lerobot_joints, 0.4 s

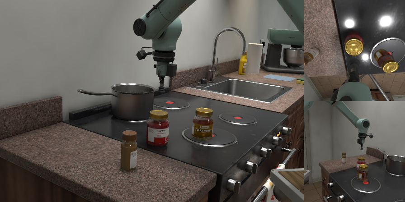R joints 44 35 -8 92 6 53 -18, 580 -549 176, 0 0 -100, -59 -81 0, 40. Camera 799 441 411, -18 -95 -25, -98 17 5
{"j1.pos": 44.4, "j2.pos": 34.9, "j3.pos": -8.1, "j4.pos": 92.5, "j5.pos": 5.6, "j6.pos": 52.7, "j7.pos": -18.3, "grip.pos": 100}

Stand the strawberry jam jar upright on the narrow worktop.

{"j1.pos": 44.8, "j2.pos": 40.5, "j3.pos": -7.5, "j4.pos": 93.8, "j5.pos": 6.6, "j6.pos": 46.0, "j7.pos": -18.9, "grip.pos": 0}
